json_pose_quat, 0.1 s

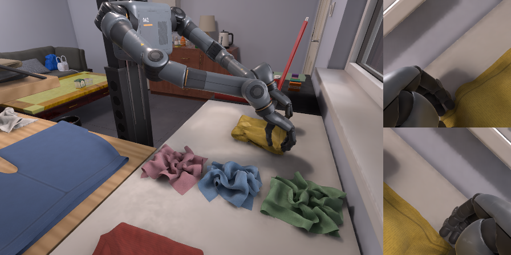R 772 -137 794, 1 0 -100, 97 24 1, 27, tips 17 25 124, 25 68 125, 6 68 125, -14 68 121. L 730 79 792, -1 -2 -100, -100 -5 1, 26, tips 17 -26 123, 25 -68 125, 6 -69 124, -15 -69 121. Base. Camera 840 -844 1199, -46 75 -47, 85 52 0
{"right": {"position": [0.772, -0.137, 0.794], "rotation": [0.004, 0.616, 0.788, 0.001], "gripper": 0.027, "thumb": [0.017, 0.025, 0.124], "index": [0.025, 0.068, 0.125], "middle": [0.006, 0.068, 0.125], "ring": [-0.014, 0.068, 0.121]}, "left": {"position": [0.730, 0.079, 0.792], "rotation": [0.008, 0.724, -0.690, 0.004], "gripper": 0.026, "thumb": [0.017, -0.026, 0.123], "index": [0.025, -0.068, 0.125], "middle": [0.006, -0.069, 0.124], "ring": [-0.015, -0.069, 0.121]}, "base": [0.000, 0.000, 0.000]}

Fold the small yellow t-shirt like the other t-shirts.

{"right": {"position": [0.772, -0.136, 0.788], "rotation": [0.003, 0.619, 0.786, 0.000], "gripper": 0.026, "index": [0.026, 0.068, 0.125], "ring": [-0.015, 0.068, 0.121]}, "left": {"position": [0.731, 0.078, 0.786], "rotation": [0.009, 0.725, -0.688, 0.006], "thumb": [0.017, -0.025, 0.123], "middle": [0.006, -0.068, 0.124]}}
